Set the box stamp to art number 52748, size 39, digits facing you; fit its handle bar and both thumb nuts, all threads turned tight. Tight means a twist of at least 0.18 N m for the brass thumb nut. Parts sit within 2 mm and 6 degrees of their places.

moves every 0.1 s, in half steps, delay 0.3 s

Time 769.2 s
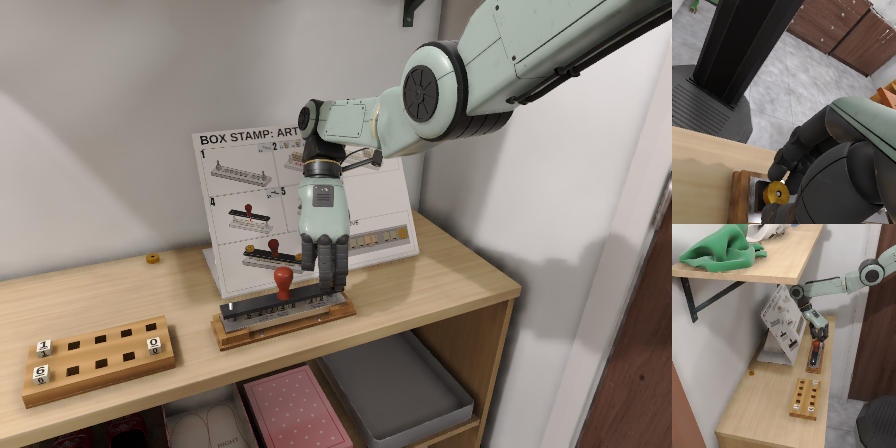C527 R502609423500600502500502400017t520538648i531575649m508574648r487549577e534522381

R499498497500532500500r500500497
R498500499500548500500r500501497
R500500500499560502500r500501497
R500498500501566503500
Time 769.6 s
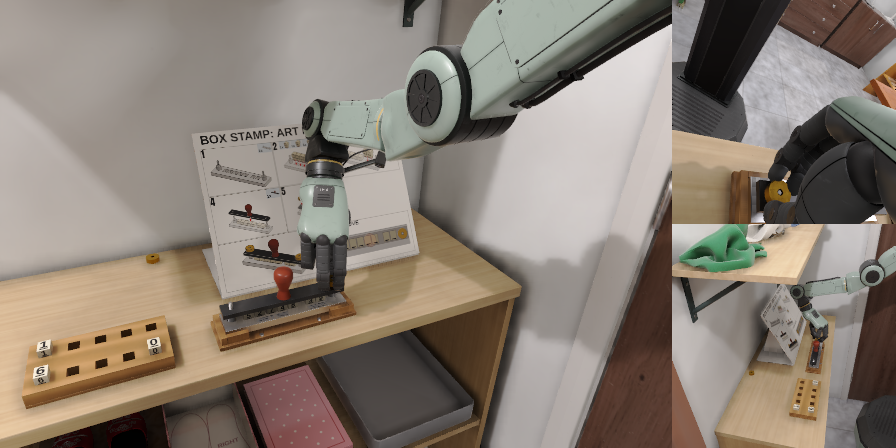C527 R502609423501600502485502401016t519539648i531574649m507573648r487549573e537526380

R499498497502568501500r500501497
R498498499500568500500
R498500499499568502500
R498500499501568503500r500502499
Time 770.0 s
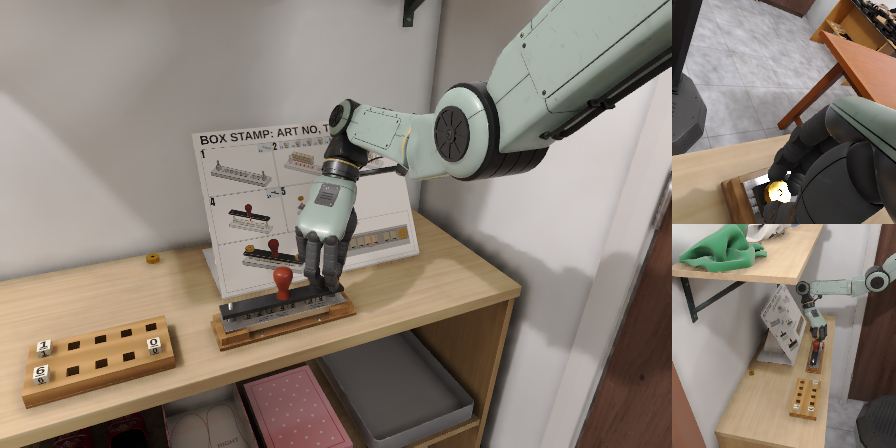C527 R502609424502600502441502419016t519539648i531574649m507573648r487550570e547536372

R498498499502568501500
R498498499500568500500
R498498499502568501500
R500500500502566501500
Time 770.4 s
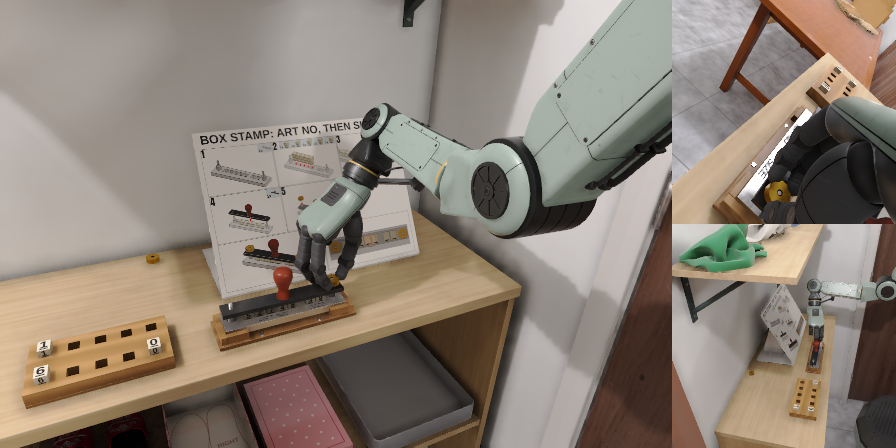C527 R502609424502600500411502454016t519539648i531574649m507573648r487551568e554546359

R500498500502556501500
R497498501502544501500
R499498502502538501500
R500500500502536501500
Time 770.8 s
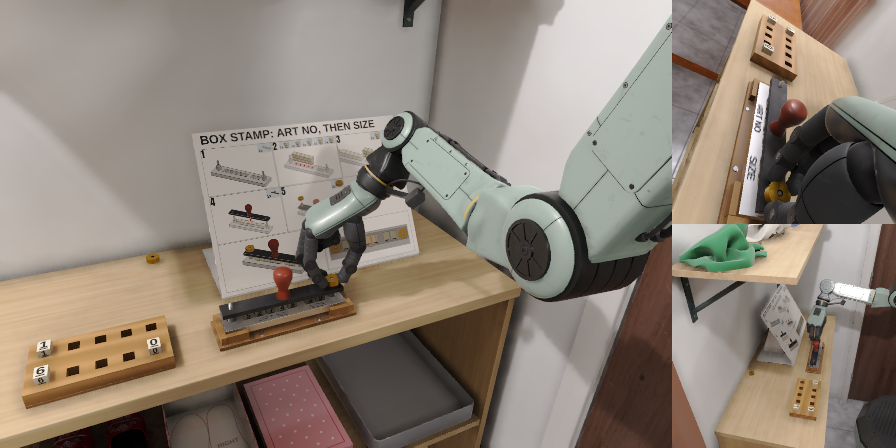C527 R503609423502600499400502506016t518539648i531574649m507573648r487552568e559553346

R501498503502532501500
R501498503502528501500t504518494i498492497m500493497r500500499
R502498501502524501500t504516496i498492498m500494498
R502498501502518501500
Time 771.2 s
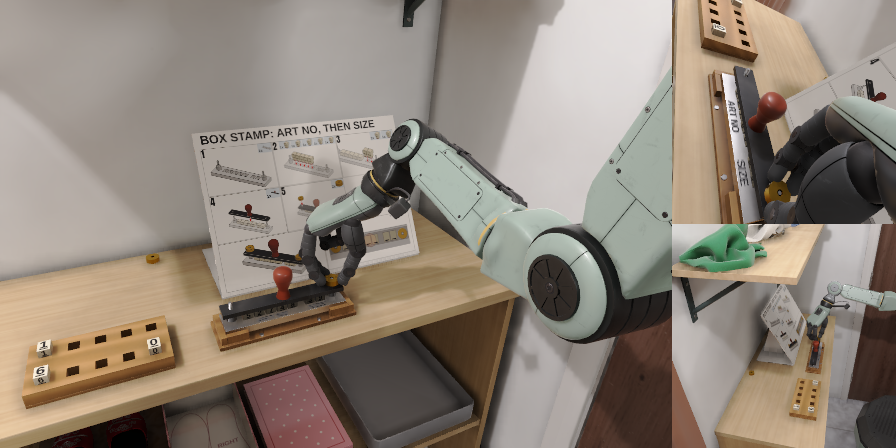C527 R503609423501600499405501530016t518539648i531574649m507573648r487552568e561556338

R501500503502516501500
R502500501500514500500t503518494i499491497m500493497
R502500501500514500500t504521493i499489496m500491496
R501500503500514500500t504523492i498488496m500490496
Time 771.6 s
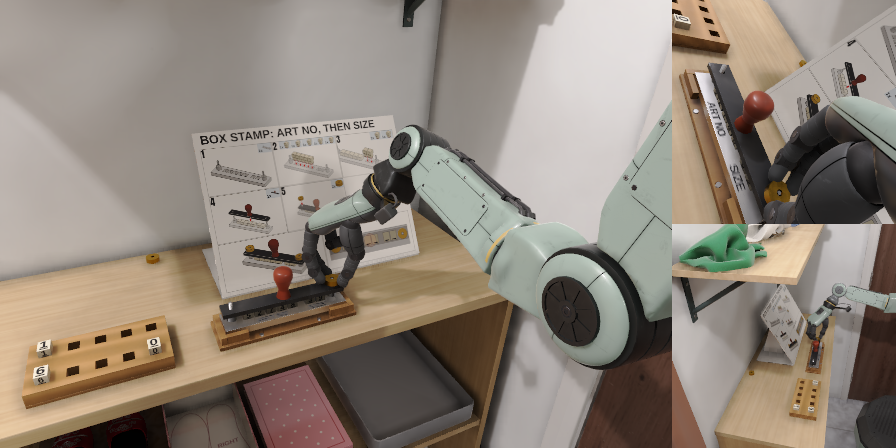C527 R503609424500600499411500546017t519539648i530575650m508573649r487552567e562557334

R499500502500514500500t505525491i498487496m499489495
R500500500501514498500t505527491i497486496m499487495
R502500501501514498500
R501500503500514500500
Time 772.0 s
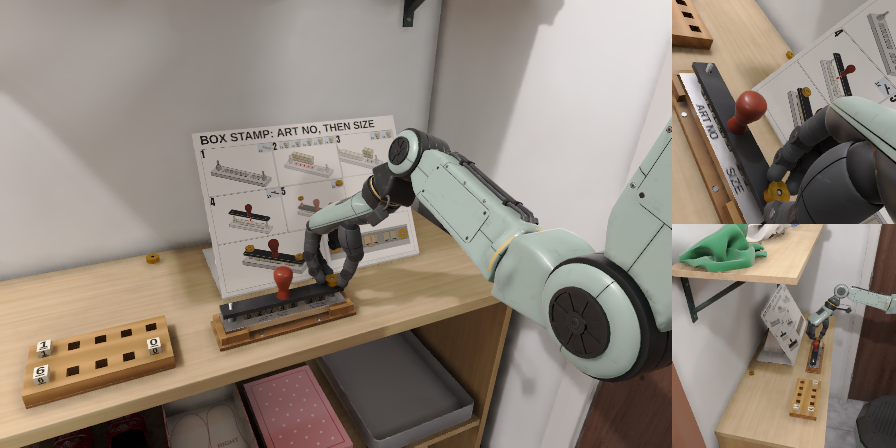C527 R503609424500600499416500555016t519539648i531574649m508573648r487552567e562557332

R501500503500514500500
R502500501502514501500
R502500501500514500500
R500500500500514500500t505525491i497485495m500490496
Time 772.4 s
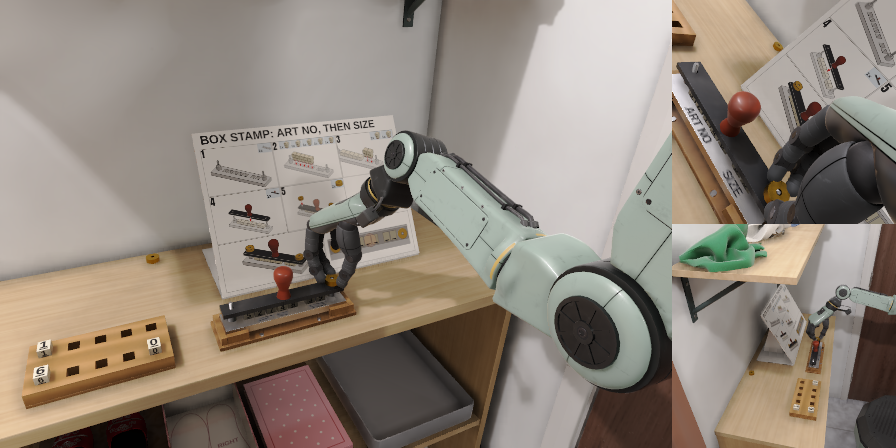C527 R503609424500600499423501563015t518539648i531574650m507572648r487552567e563558330

R499500502500514500500
R499500502500514500500
R501500503501514498500
R502500501501514498500t507524491i498487495m500490495
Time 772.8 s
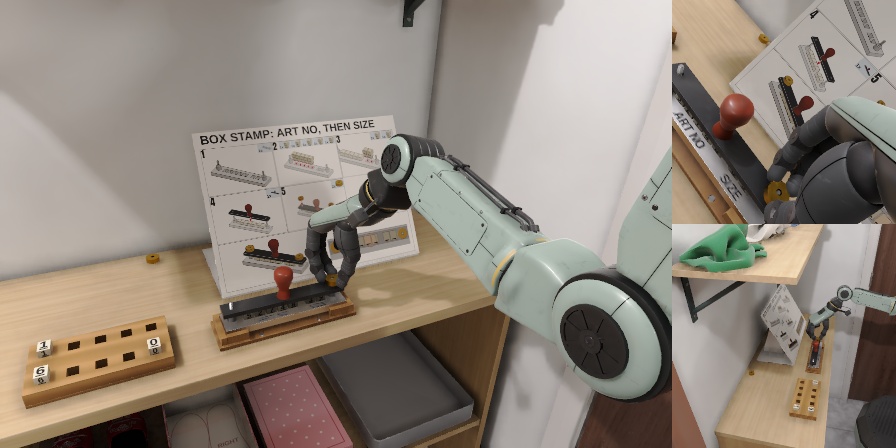C527 R503609423500600499430500571015t518539648i531574650m507572649r487552567e563558327

R502500501500514500500
R502500501500514500500
R500500500500514500500
R500500500500514500500t507525491i496486495m500490495
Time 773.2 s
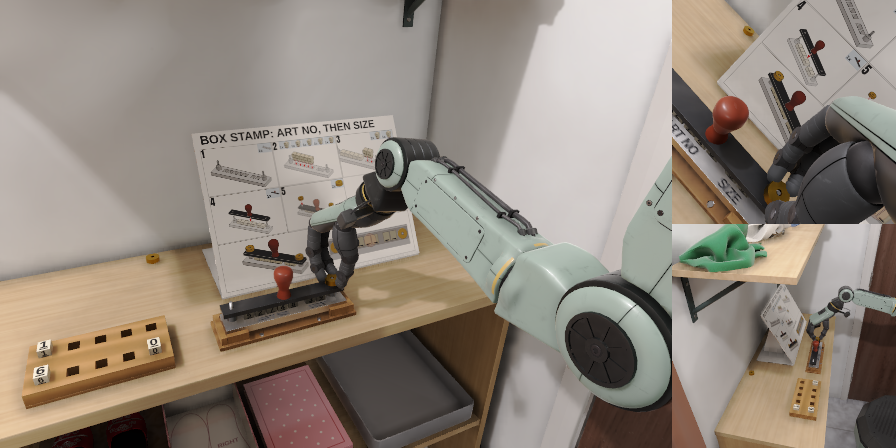C527 R503609424500600499438500579015t517539648i532574650m508572649r487552567e563558326

R500500500500514500500
R502500501500514500500t508526491i496485495m500489495
R502500501500516500500
R502500501501516498500
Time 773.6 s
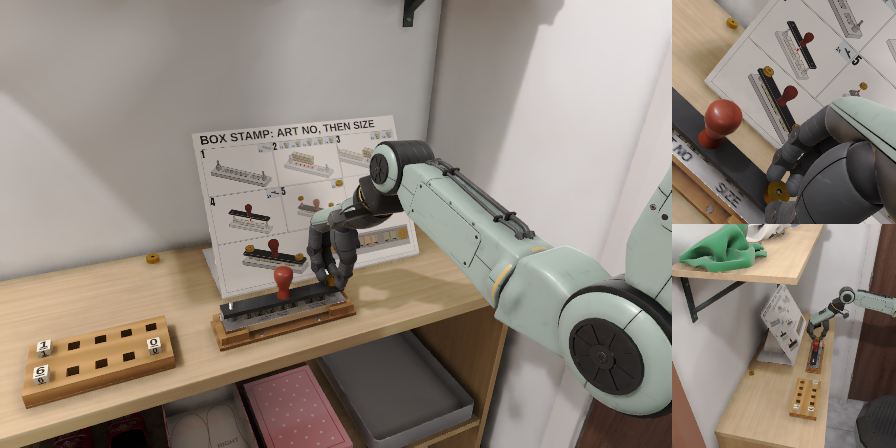C527 R503609423500600499447500585015t518539648i531574650m508572648r487552567e563558325

R500500500501514498500
R502500501500514500500
R502500501500514500500
R500500500500514500500
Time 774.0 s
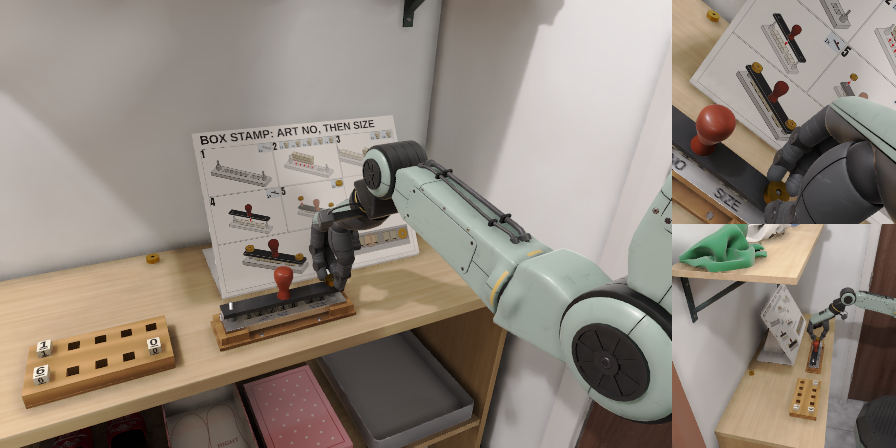C527 R503609423500600500456500590015t518539648i531574650m508572648r487552567e563558324

R502500501500514500500
R502500501500516500500
R502500501500516500500t510526491m499490496
R502500501500514500500
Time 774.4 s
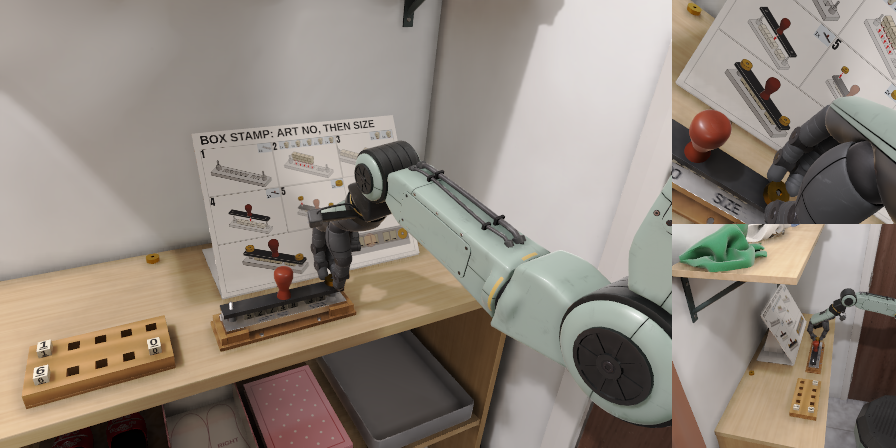C527 R503609423499600500465500594015t517539648i531574650m508572648r487552567e563559324

R502500501499514497500
R502500501499514497500
R502500501500514500500
R502500501500512500500
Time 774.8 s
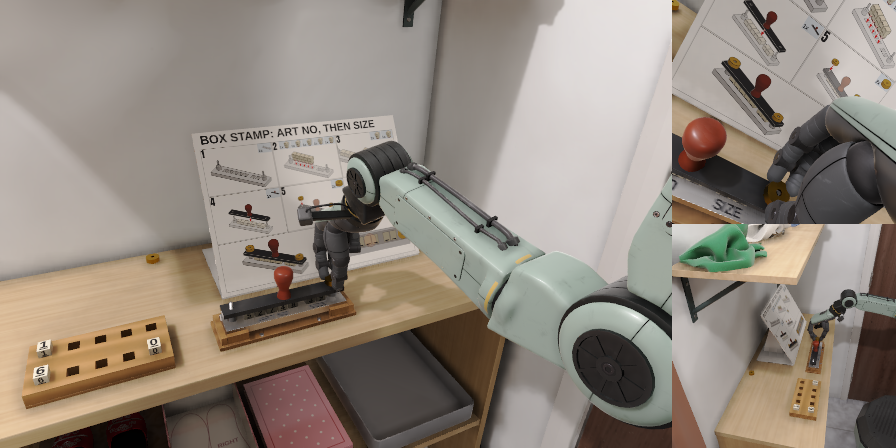C527 R503609423500600500475500597015t517539648i531574650m507572648r487552567e562558324

hold
Rt511525491m500490495
hold
hold
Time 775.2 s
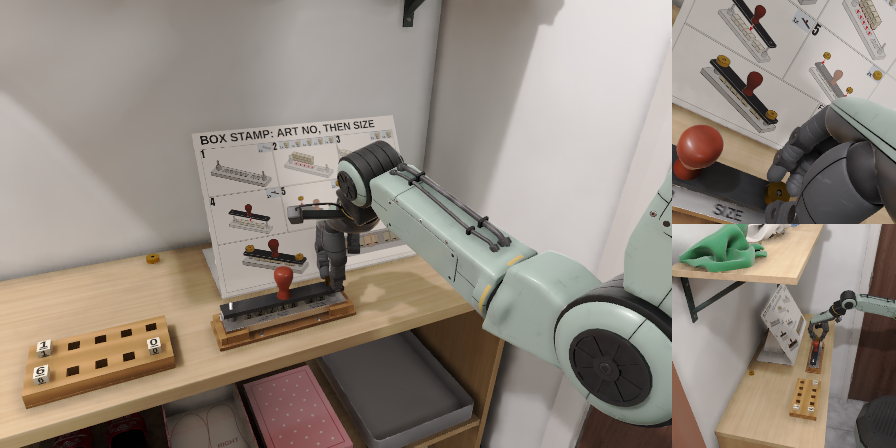C527 R503609423500600500482500598015t517539648i531574650m507572649r487552567e562558324

R502500501498498499500t506513497i498493498m500495498
R501498503496494500500t500501500i500499500m499500500
R501498503497488501500t500499500i500501500
R501498503500482500500m500501500
R500498500500470500500t501500499i500501500
R498498499500456500500i500501500m501502500
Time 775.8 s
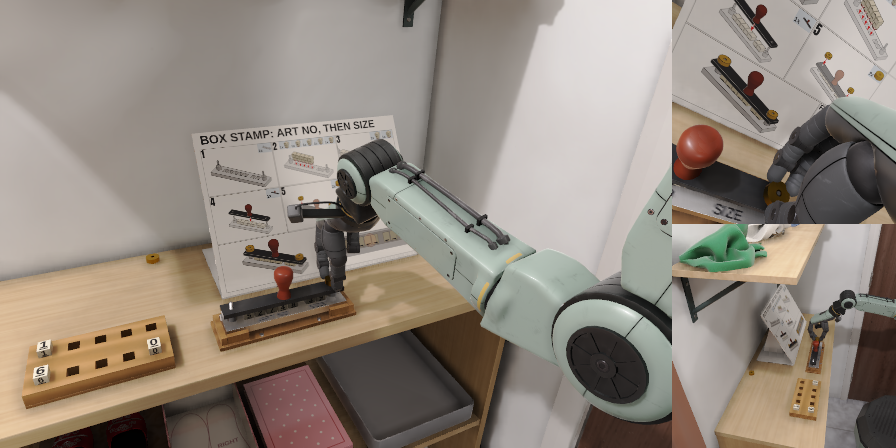C527 R503609424500600498477502597018t516536649i531574650m507572649r487552567e562558325

R497498501500450500500t500496499i500505499m500506500r500500501
R499500502500450500500t501495500i500505500m500508501r500498506
R500500500500448500500t502496500m500506501r500496508
R500500500500450500500t502499501m501502501r500497508
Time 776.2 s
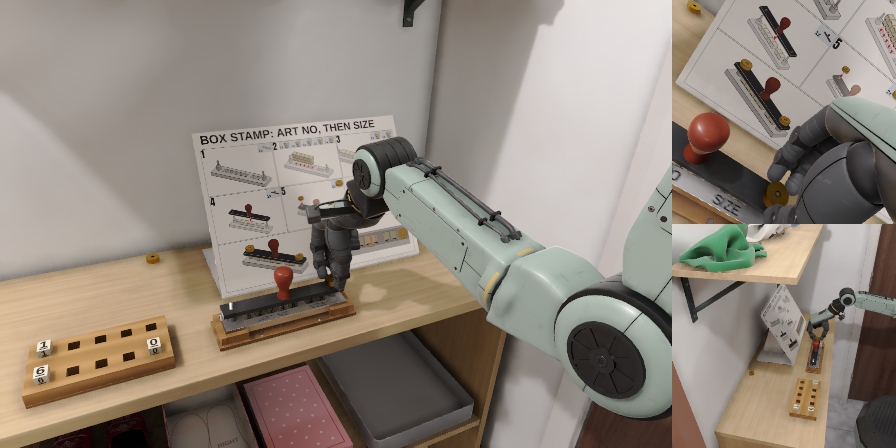C527 R503609424501600498453502588021t517535648i531576650m508574649r487552567e563558326

R500500500499458502500r500499506
R500500500499470502500r500500505
R500500500500484500500
R500500500
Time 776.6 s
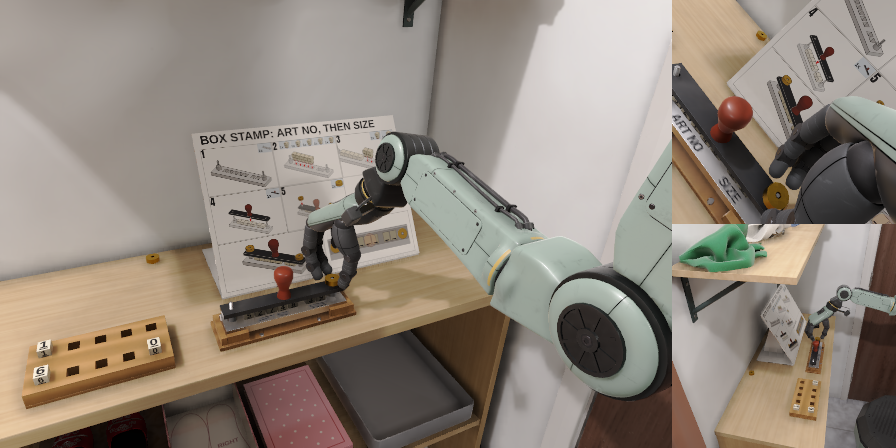C527 R502609424501600499421502562030t519531649i531581650m508581650r487548576e562557331

Rr500500501
hold
Rt500502500i499498500m500498500
R500502500t500506500i499494500m500495500
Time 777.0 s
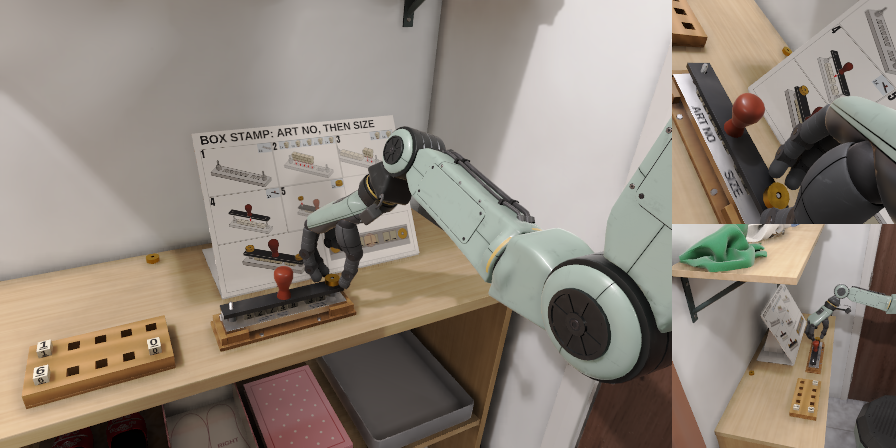C527 R502609424501600499417502556030t519532649i531580650m509580650r487549580e562557332

Rm500492500
R500502500500502500500t500505500i500494500m500495500
Rt501500500i500494500m500495500
Rt501506498i500497499m499498499
Rt502517495i499493497m499493497r500500497
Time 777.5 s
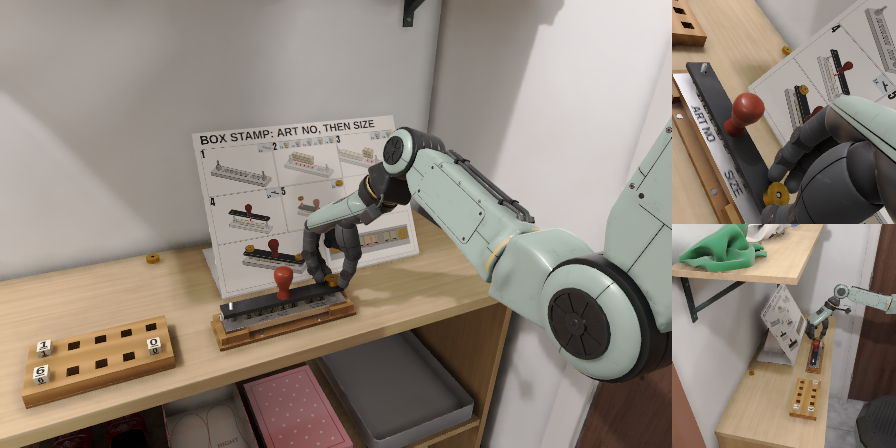C527 R503609424501600499418502557020t519535649i530575650m509574650r487549580e562557332

Rt503528490i498489495m499489494r500500496
R500500500500502500500t503530489i498488495m499488494
R500500500500508500500i498487496r500500497
R500498500500512500500r500500497
R499498502500514500500r500500497
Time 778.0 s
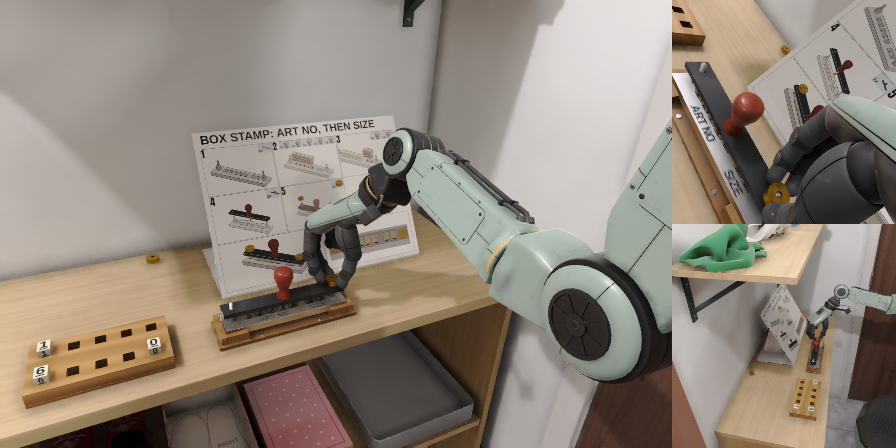C527 R503609424502600499418502557016t519537648i531573649m508572649r487549577e562557332

R499500502500514500500m500488495r500501497
R502500501502514501500r500501497
R502500501502514501500
R502500501500514500500t505527491r500501497
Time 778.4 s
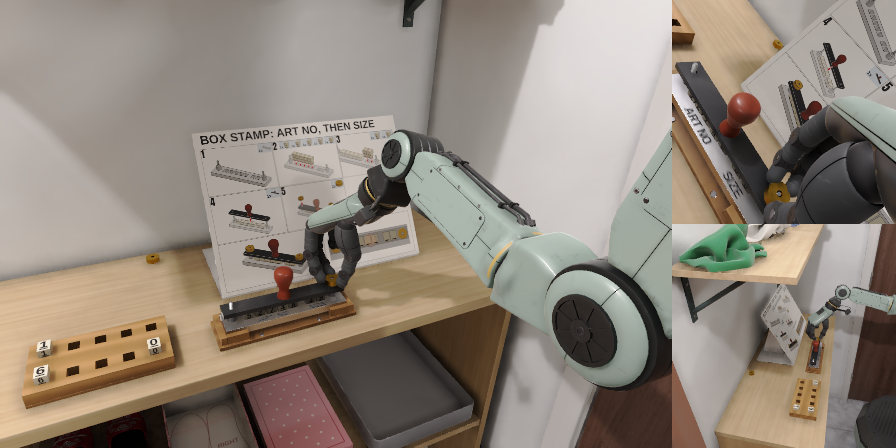C527 R503609424501600498424502565015t518538648i531572650m507572649r487549573e562557330

R501500503500514500500
R501500503500514500500
R502500501500514500500t507525491m500489495r500501498
R502500501502514501500
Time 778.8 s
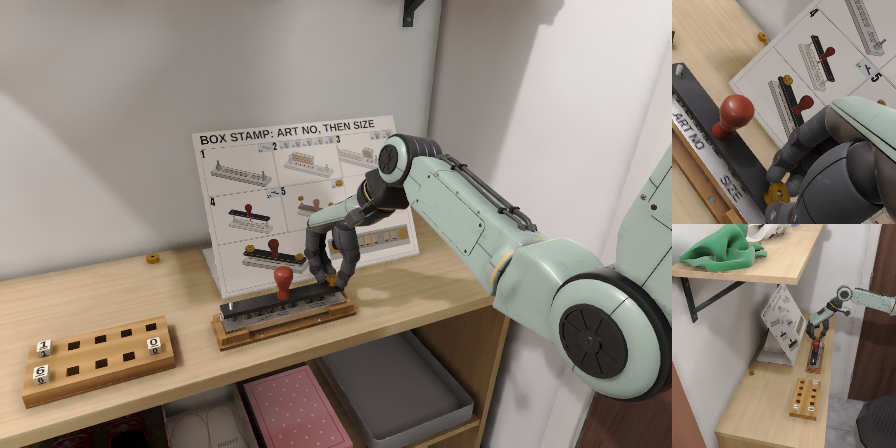C527 R503609424500600499430501572015t517539648i531573650m507572649r487550570e563558328

R502500501502514501500t508524492i497488496m500490496
R502500501500514500500
R502500501501514498500t509523493
R502500501501514498500
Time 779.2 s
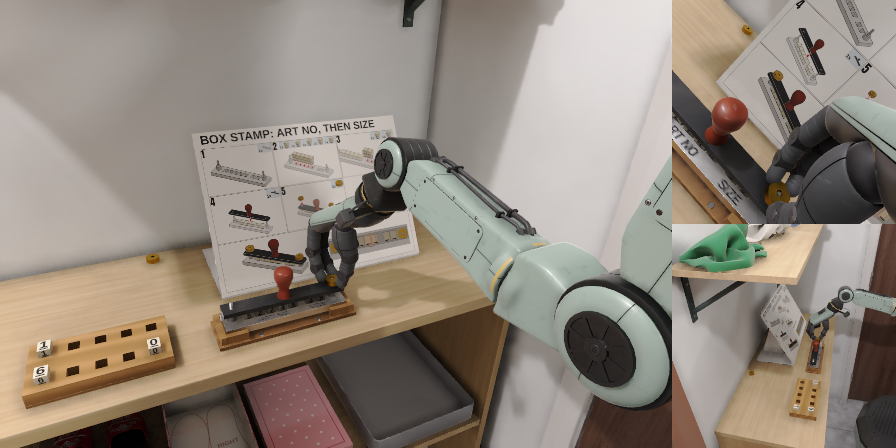C527 R503609423499600499439500579014t516539648i532572650m508572649r487551567e563558326

R503500502500514500500
R503500502500516500500t510522493i497489496
R503500502500516500500t511522493m500490496
R502502501500516500500t511521493m500491496
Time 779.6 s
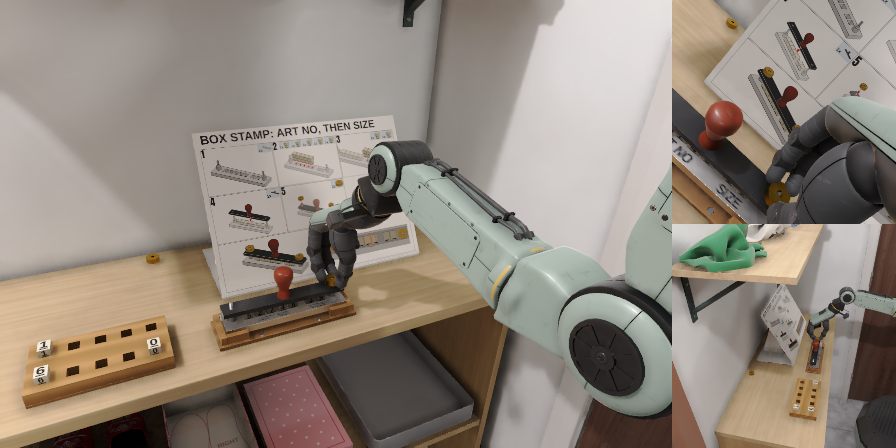C527 R503609423500600500446500584015t515539648i532572650m508572650r487551567e563558325

R500500500500514500500
R500500500500514500500m499493497
R498500499498514499500
R498500499499514497500t511521493i497487495
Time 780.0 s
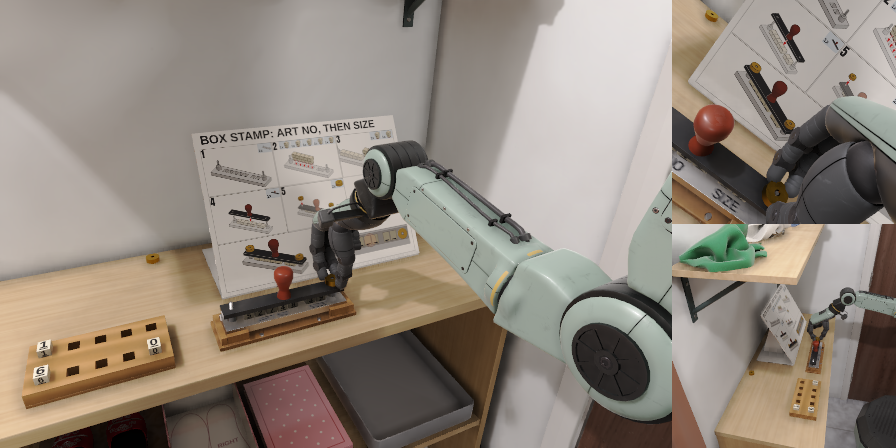C527 R503609424499600500456500590015t516539648i531573650m508571649r487551567e563558324

R498500499501516498500
R500500500500516500500
R500500500500514500500t513522493i497485495m500495498
R499500502500514500500
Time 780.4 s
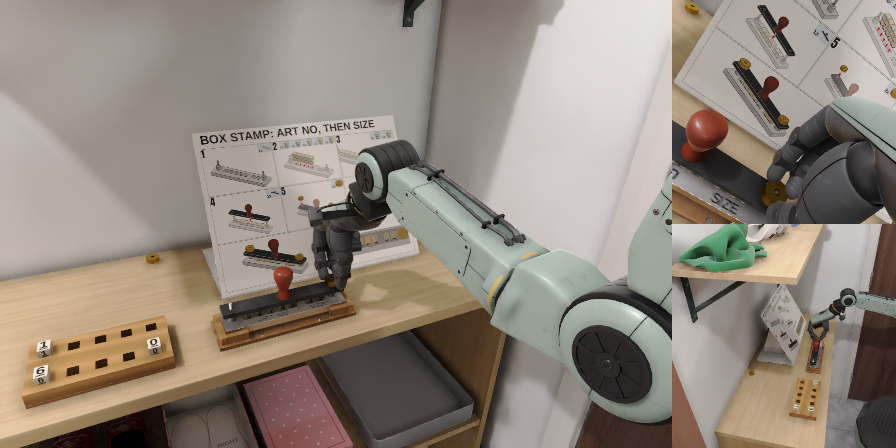C527 R503609424500600500467500594014t516539648i532574650m507569648r487551567e563558324

R499500502500514500500
R500500500500516500500
R500500500500514500500
R499500502500508500500
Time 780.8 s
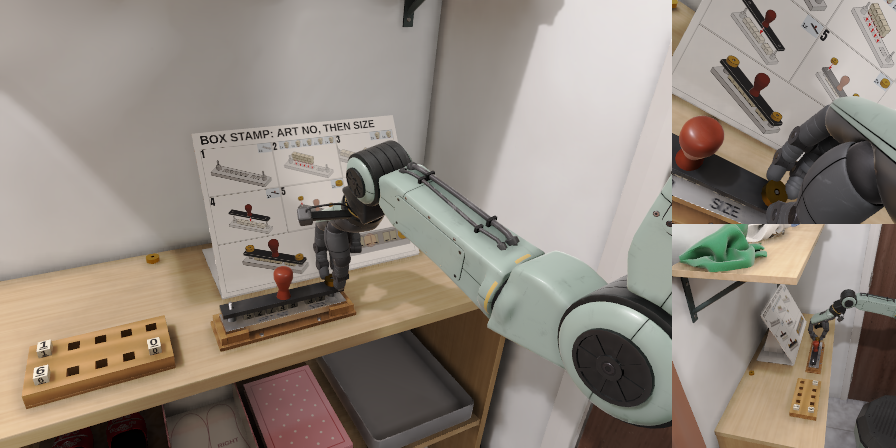C527 R503609424500600500476500597014t516539648i532574650m508569649r487551567e562558324

R499500502500504500500
hold
hold
R499500502498496499500t506511497i498492498m500497499
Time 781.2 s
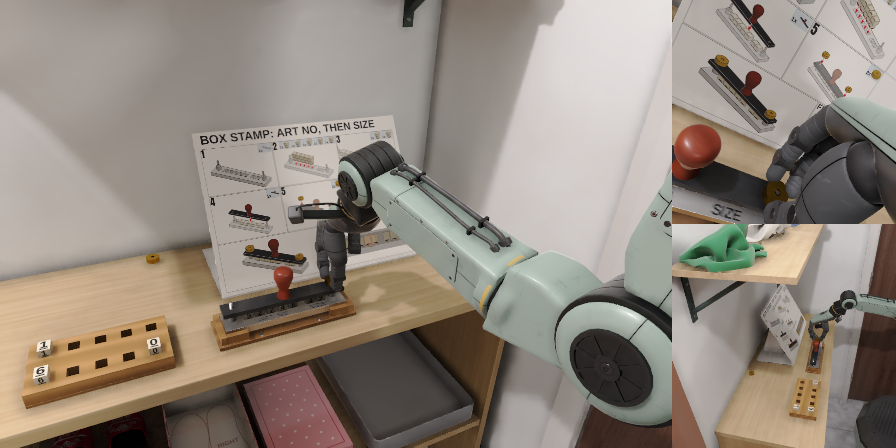C527 R503609423499600500482500598014t518538648i532574650m508570649r487551567e562558324

R498500503497492498500t500501500i500500501m500499500
Rt500499500i500501500m500501500
R499500502
Rt501500499i500501499m500502500
